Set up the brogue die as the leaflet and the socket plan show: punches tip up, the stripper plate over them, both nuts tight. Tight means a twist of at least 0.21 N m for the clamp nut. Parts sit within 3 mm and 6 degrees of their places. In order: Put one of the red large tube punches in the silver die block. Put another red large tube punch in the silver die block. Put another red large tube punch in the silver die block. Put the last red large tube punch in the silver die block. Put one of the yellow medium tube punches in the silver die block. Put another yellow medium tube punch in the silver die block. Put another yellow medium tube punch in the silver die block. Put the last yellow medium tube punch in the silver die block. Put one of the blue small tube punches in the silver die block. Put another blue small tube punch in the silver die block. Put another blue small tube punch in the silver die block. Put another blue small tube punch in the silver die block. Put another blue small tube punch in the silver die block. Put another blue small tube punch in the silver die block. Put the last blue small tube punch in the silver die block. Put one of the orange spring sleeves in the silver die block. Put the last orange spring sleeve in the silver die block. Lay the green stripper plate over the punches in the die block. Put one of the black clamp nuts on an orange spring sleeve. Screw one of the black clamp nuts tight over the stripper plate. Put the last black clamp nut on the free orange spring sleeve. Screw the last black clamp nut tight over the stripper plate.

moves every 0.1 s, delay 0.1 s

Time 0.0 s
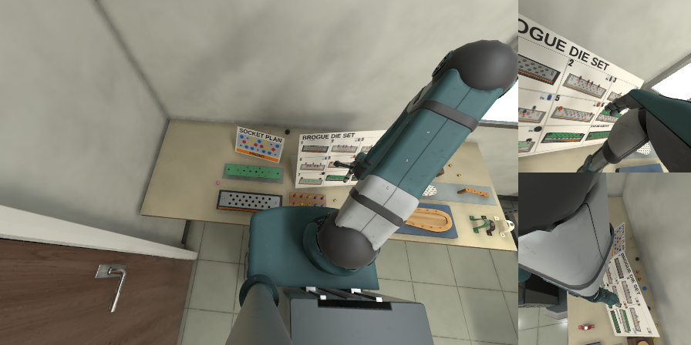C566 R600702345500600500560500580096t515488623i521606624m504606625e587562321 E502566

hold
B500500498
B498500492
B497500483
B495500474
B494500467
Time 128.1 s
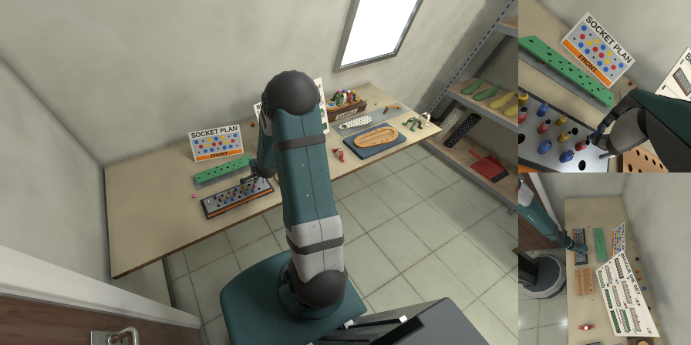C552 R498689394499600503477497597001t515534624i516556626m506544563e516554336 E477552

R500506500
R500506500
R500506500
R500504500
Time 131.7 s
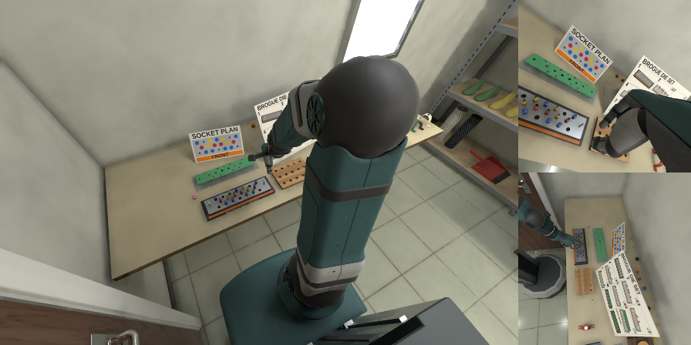C552 R511652378502599487486514598009t515530624i515565626m507543574e526532299 E477552

B547500506
B554500508
R500500501 B560501509
B565501510
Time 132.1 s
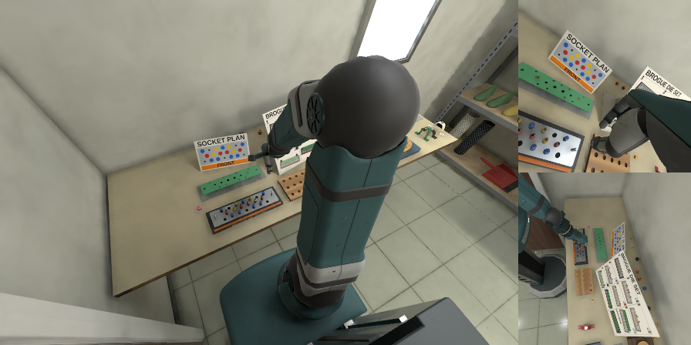C552 R511652377502599486486514598009t515530624i515565626m507543574e526532297 E477552

B570501510
B572501509
B573501510
B572501509
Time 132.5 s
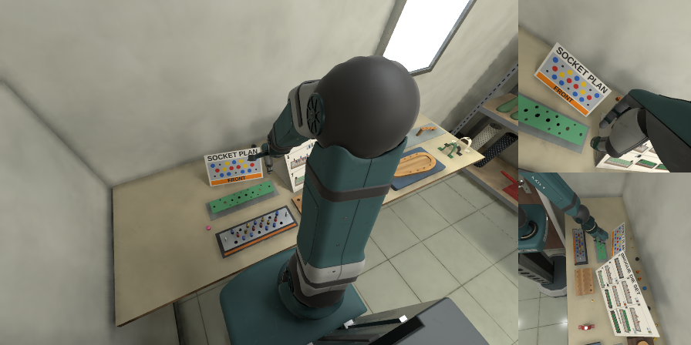C552 R511652377502599486486514598009t515530624i515565626m507543574e526532297 E477552

R500500500500500500500 B570501509
B566500508
B561500508
B554500508
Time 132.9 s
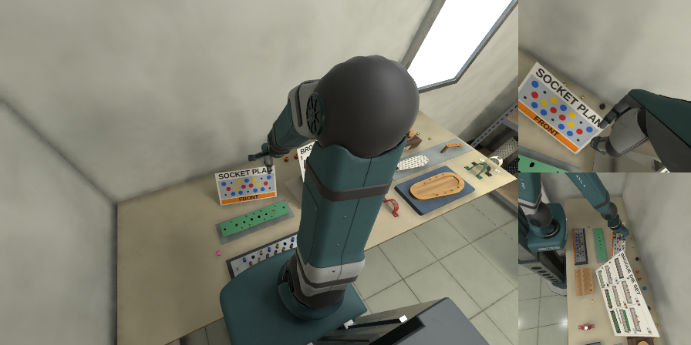C552 R511652377502599486486514598009t515530624i515565626m507543574e527532297 E477552

B546500508
B538500506
B529500505
B519500503
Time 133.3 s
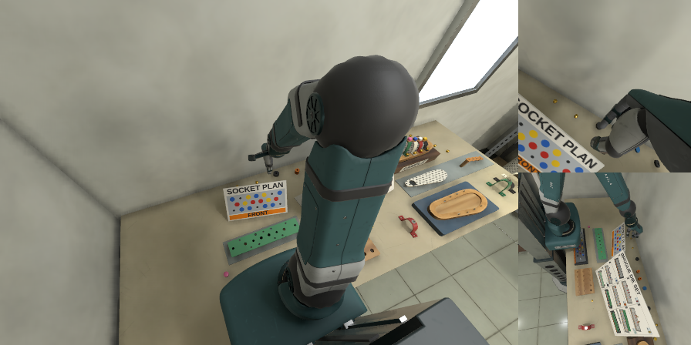C552 R511652377502599486486514598009t515530624i515565626m507543574e527532297 E477552

R501499498
R501499498
hold
hold
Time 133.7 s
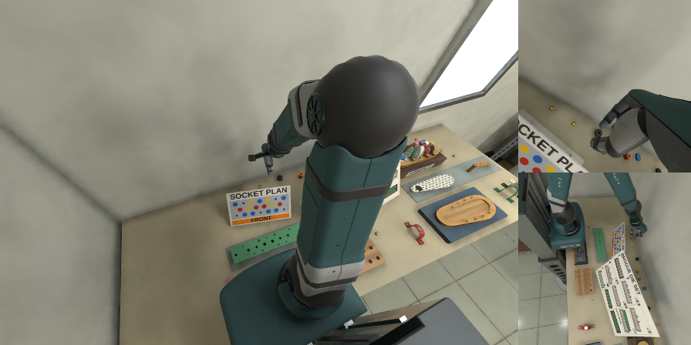C552 R511652377502599486486514598009t515530624i515565626m507543574e527532297 E477552

hold
R509506507500503500500t500492500i500507499
R520512514500506500500
R530519522500508500500
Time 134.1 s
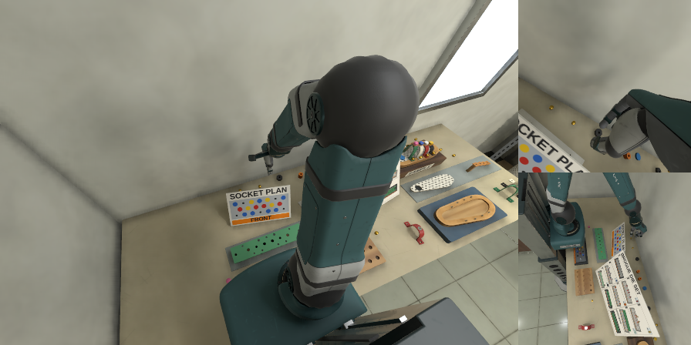C552 R512653378502599486487514598011t515528624i515566626m507543574e527532299 E477552

R537523526500509500500i500502500
R541525528500510500500
R542525528500510500500
R542525529501510500500
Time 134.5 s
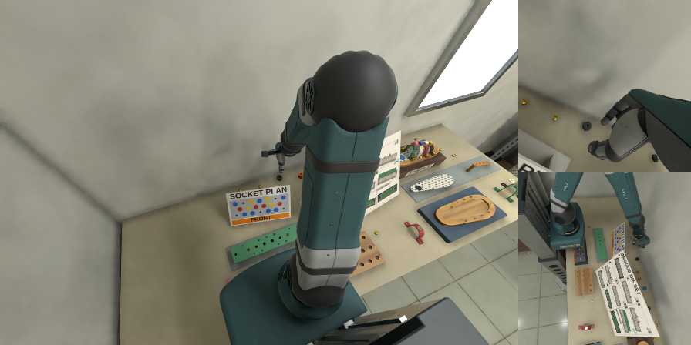C552 R525662388500599485500515599020t515522624i515571625m507543574e529537312 E477552

R543525528501509500500
R543526528501509500500
R541527527501508500500
R533532522500506500500
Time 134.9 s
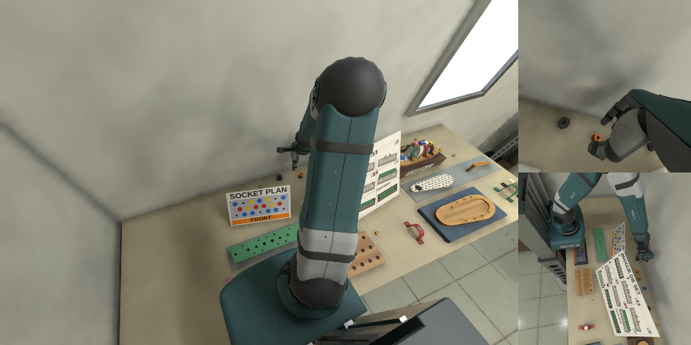C552 R541672400498599486513515598020t515522624i515571625m507543574e536545326 E477552

R525535516500504499500
R515531509501502499500
R508524504
R503513501
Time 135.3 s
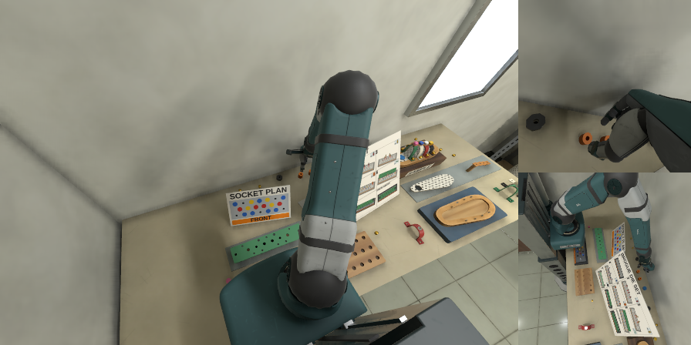C552 R552686406497599485520515597020t515522624i515571625m507543574e541556337 E477552

hold
hold
hold
R500511498
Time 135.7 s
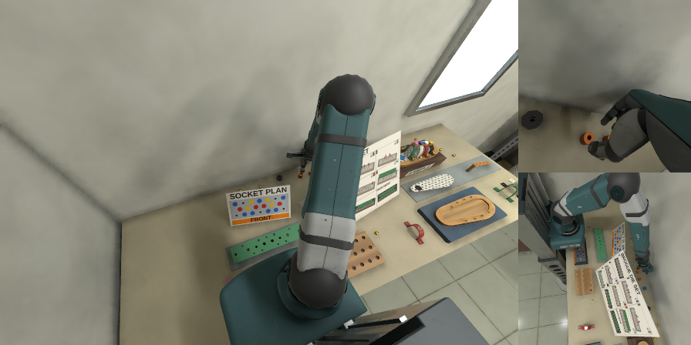C552 R552689407497599486520514597020t515522624i515571625m507543574e542558339 E477552

R499521496
R499525497
R500521499
R500513499
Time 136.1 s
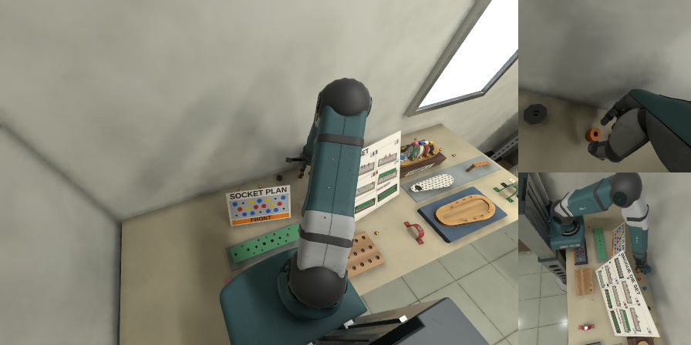C552 R552694406497599486520514597020t515522624i515571625m507543574e543562343 E477552

hold
R500500500
hold
Rt500506500i500496500
hold
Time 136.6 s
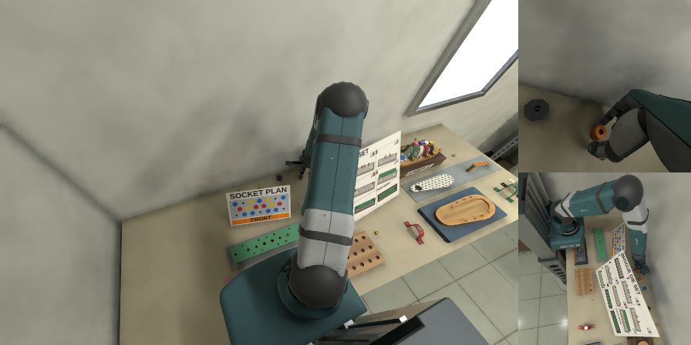C552 R552699406497599486520514597020t515522624i515571625m507543574e543565344 E477552

Ri500496500
Rt500504500i500496500
Rt500504500i500496500
Rt500504500i500496500
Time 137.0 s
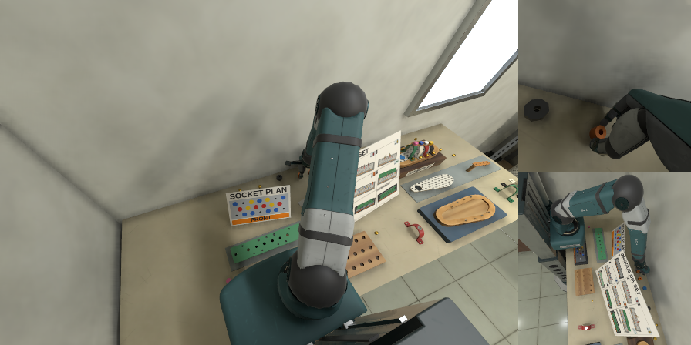C552 R552699406497599486520514597012t515528624i515567625m507543574e543564344 E477552

Rt500504500i500496500
Rt500501500i500499500
Rt501505498i501495498m500500499
Rt501509497i501491497m500500497
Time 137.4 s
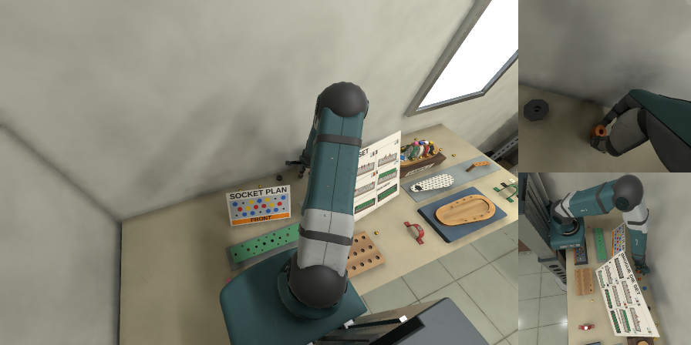C552 R552699406497599486520514597008t515531625i515564626m507543574e543564344 E477552

R500498500
R500486500t501509498i501492498m500500497
R500472500m500500497
R500457500m500500497
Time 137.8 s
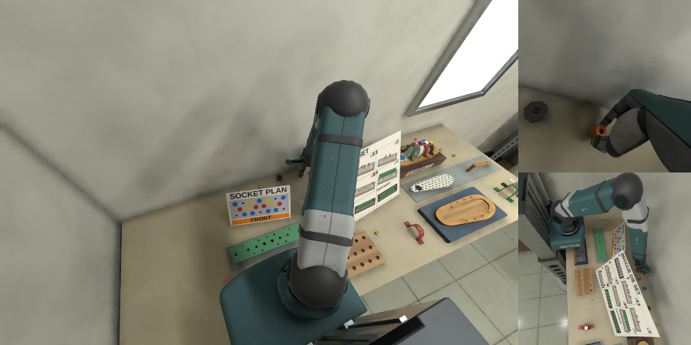C552 R552697406497599486520514597007t515532624i515563625m507544571e543563343 E477552

R500448500m500500497
R500443500
R499443499m500500497
R498443499
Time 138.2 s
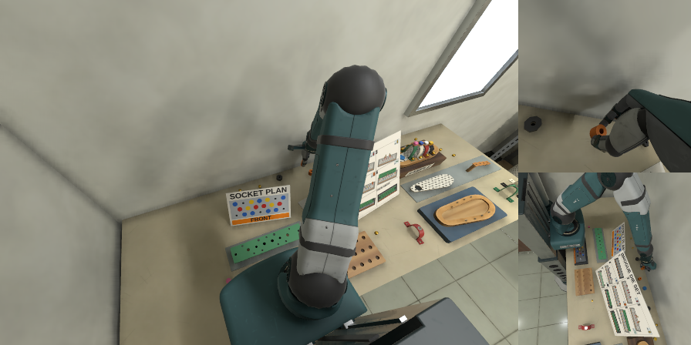C552 R552674406498599487520514597006t515532624i515564625m507544567e541551332 E477552

R494446497499499500500m500500497
R481458487499497500500
R466472477500494500500
R456487470500491500500m500501498
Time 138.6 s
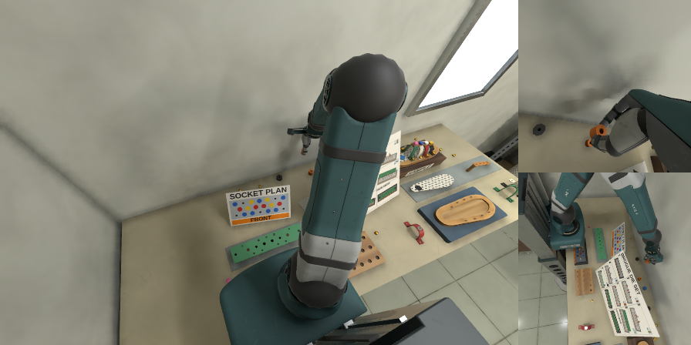C552 R547654402498599486517514598006t515533624i515564625m507544564e537540318 E477552

R453496468499490500500
R451500468499489500500
R451500468499488500500
R452501469499488500500
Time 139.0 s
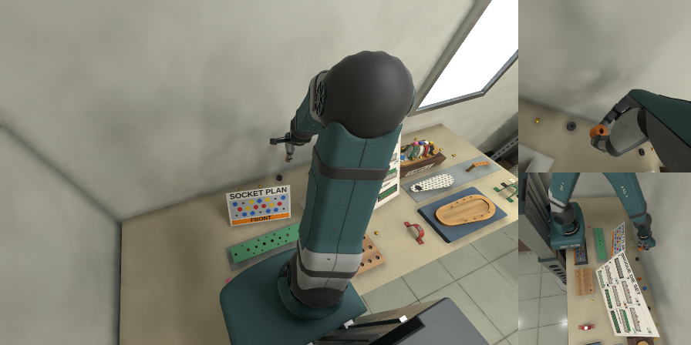C552 R529652389500599486502514599007t515533624i515564625m507545562e531535306 E477552

R456501472500489500500
R464501478500491501500
R473501483499493501500
R483501491
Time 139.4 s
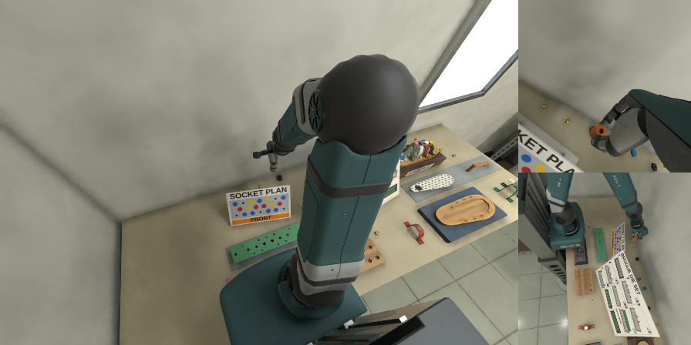C552 R514652379502599486488514598007t515533624i515564625m507545562e527532298 E477552

hold
hold
hold
hold
hold
